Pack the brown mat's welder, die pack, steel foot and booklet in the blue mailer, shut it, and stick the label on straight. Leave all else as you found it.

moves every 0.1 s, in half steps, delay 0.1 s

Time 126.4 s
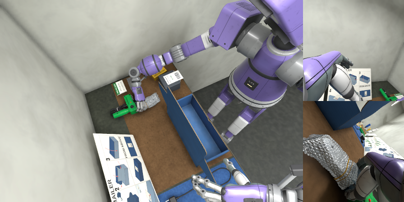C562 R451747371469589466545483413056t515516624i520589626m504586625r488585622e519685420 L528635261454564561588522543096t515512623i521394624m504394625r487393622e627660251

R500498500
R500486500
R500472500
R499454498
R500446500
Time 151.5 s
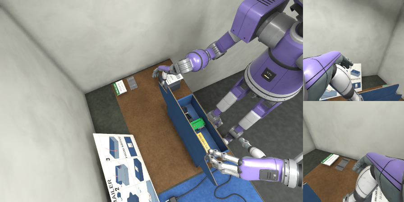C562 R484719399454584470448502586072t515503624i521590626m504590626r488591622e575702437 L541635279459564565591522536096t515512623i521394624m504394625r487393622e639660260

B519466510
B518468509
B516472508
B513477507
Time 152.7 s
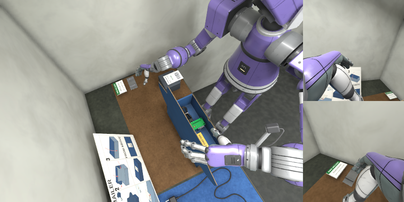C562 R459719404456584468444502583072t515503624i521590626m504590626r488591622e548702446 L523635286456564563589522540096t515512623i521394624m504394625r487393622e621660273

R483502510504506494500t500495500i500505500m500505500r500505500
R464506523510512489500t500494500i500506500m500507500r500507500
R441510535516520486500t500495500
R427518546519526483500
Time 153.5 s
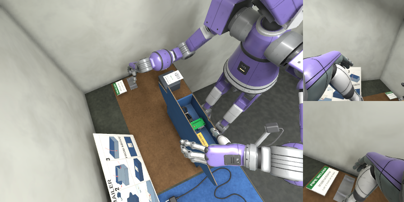C562 R441725416473596490461499592085t515497624i521596626m504597626r488597622e528695435 L522635286456564563589522540096t515512623i521394624m504394625r487393622e621660273

R477544512505500482500
R487538506503500492500
R498524501501500497500
hold
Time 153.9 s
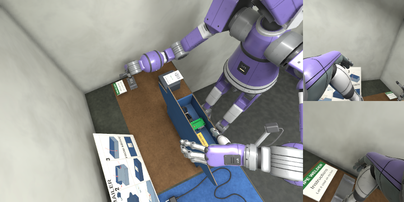C562 R436733420488599494463501593085t515497624i521596626m504597626r488597622e520690431 L522635286456564563589522540096t515512623i521394624m504394625r487393622e621660273

hold
hold
R499518498
R497536499
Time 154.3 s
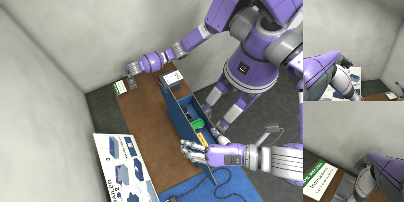C562 R436734420488599494463501593085t515497624i521596626m504597626r488597622e520691430 L522635286456564563589522540096t515512623i521394624m504394625r487393622e621660273

R497548497
R497546497
R499540498501498502500
R500532500
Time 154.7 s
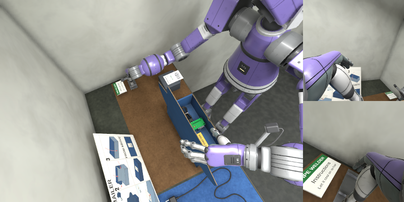C562 R435744419488599494463501593085t515497624i521596626m504597626r488597622e520691428 L522635286456564563589522540096t515512623i521394624m504394625r487393622e621660273

R500526500
R497520499
R499512498
R500504500
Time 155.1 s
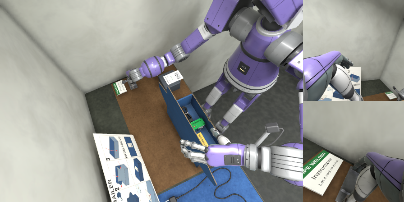C562 R435749419487599494462500593085t515497624i521596626m504597626r488597622e521691427 L522635286456564563589522540096t515512623i521394624m504394625r487393622e621660273

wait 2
Rt500505500i500497500m500496500r500495500
hold
Rt500504500i500497500m500496500r500495500
Rt500504500i500497500m500496500r500495500
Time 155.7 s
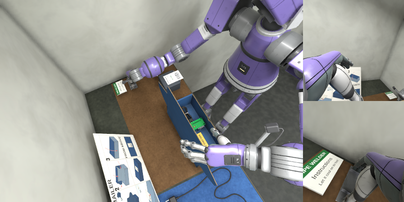C562 R435749419487599494462500593078t515501625i521594626m504594626r488593622e521691427 L522635286456564563589522540096t515512623i521394624m504394625r487393622e621660273

Rt500504500m500496500r500495500
Rt500504500i500497500m500495500r500495500
Rt500504500i500497500m500495500r500495500
Rt500504500m500495500r500495500
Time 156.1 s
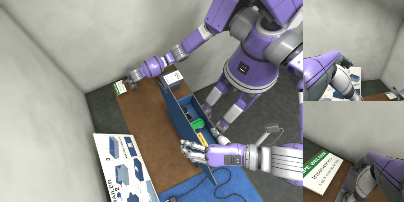C562 R435749419487599494462500593069t515505624i521591626m504589626r488588622e521691427 L522635286456564563589522540096t515512623i521394624m504394625r487393622e621660273

Rt500504500i500497500m500495500r500495500
Rt500499500m500500499r500501500
Ri500497500r500501500
Ri501497500
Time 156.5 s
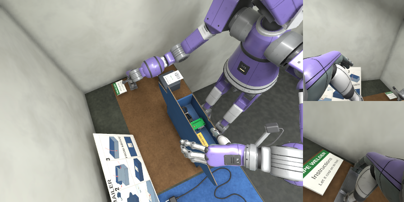C562 R435749419487599494462500593065t515506624i520587626m504586625r488585622e521691427 L522635286456564563589522540096t515512623i521394624m504394625r487393622e621660273

hold
Rt500505500i500499500m500499500r500499500
Rt501518499i499493500m500495500r500498500
Rt502530496i499486499m500492499r500496500
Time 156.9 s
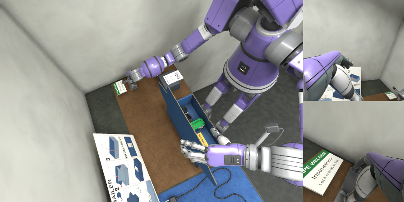C562 R435749419487599494462500593064t515507624i521585626m504586625r488585622e521691427 L522635286456564563589522540096t515512623i521394624m504394625r487393622e621660273

Rt502532495i500482498m500490499r500495500
Rt501532494i500480497m500488498
Rr500495499
hold
Rt501533494r500495499
R500490500
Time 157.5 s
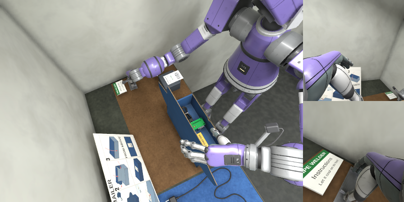C562 R435749419487599494462500593060t516509625i521584625m504584625r487584621e521691427 L522635286456564563589522540096t515512623i521394624m504394625r487393622e621660273

R502472499498500501500
R517452494496496506500
R544438485492490512500
R575436473488486521500e579538563
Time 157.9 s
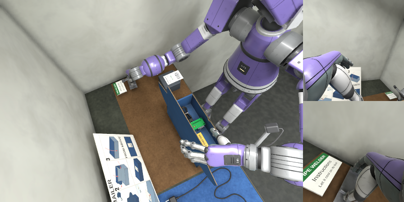C562 R436744419486599493461501592060t516509625i521584625m504584625r487583621e523693429 L522635286456564563589522540096t515512623i521394624m504394625r487393622e621660273

R598442465485482529500e602540570
R615450457483478532500e616536568
R617458454483478532500e618526559
R618460449491480528500e607516542
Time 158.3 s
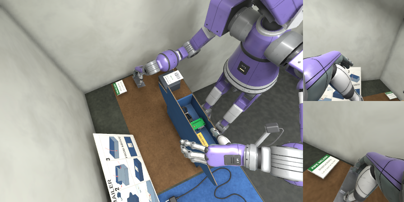C562 R454731412469593481450501586060t516509625i521584625m504584625r487583621e542700443 L522635286456564563589522540096t515512623i521394624m504394625r487393622e621660273

R618462445501486522500t500533494i500482498m501490499r501495500e585512519
R613466438511486510500e556510497
R606468428520478500500e529510482
R603468421523468492500e510508478
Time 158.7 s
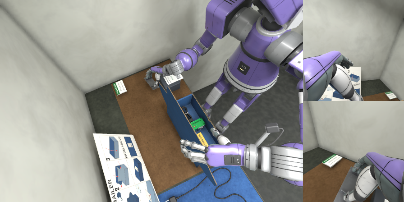C562 R478723401458587476440493580060t515509625i521584625m504584625r488583621e560703448 L522635286456564563589522540096t515512623i521394624m504394625r487393622e621660273

R598470416521458488500e510510474
R594472416517452488500
R588474419514448487500
R580478420512448488500
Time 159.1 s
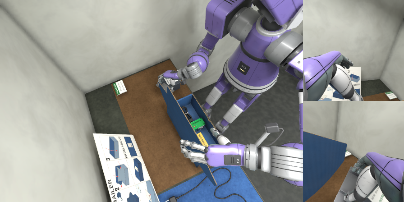C562 R499717384469593479420487559060t515509625i521584625m504584625r488584622e563705443 L522635286456564563589522540096t515512623i521394624m504394625r487393622e621660273

R570482418512448488500e486506465
R565488411510448489500e480506456
R562492404509446491500e478506446
R561496396509444491500e478506437
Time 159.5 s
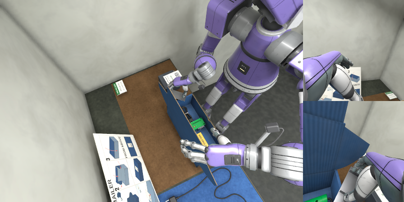C562 R515713368485597479404490525060t515509625i521584625m504584625r488584622e561706436 L522635286456564563589522540096t515512623i521394624m504394625r487393622e621660273

R561500387509440491500e477504429
R555502383509438491500e478498427
R550508383509440491500e478496427
R539506401506452493500e479492439
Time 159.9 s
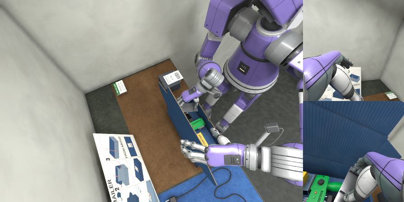C562 R528714346498599483401495484060t515509625i521584625m504584625r488584622e557707422 L522635286456564563589522540096t515512623i521394624m504394625r487393622e621660273

R530506425502464495500e484494455
R516502453501476497500
R507502481
R502500495
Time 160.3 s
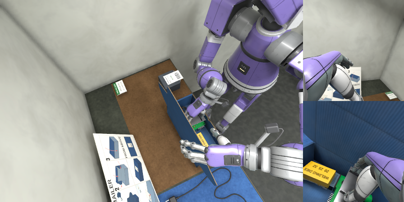C562 R535715330506599487409500458060t515509625i521584625m504584625r488584622e553706412 L522635286456564563589522540096t515512623i521394624m504394625r487393622e621660273

hold
R500500500499500498500
hold
hold
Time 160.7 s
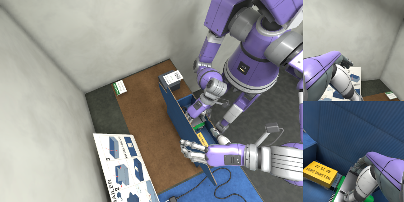C562 R535715329506599487410500457060t515509625i521584625m504584625r488584622e553706411 L522635286456564563589522540096t515512623i521394624m504394625r487393622e621660273

R498522501
R498544501503498501500
R501558502
R500558500
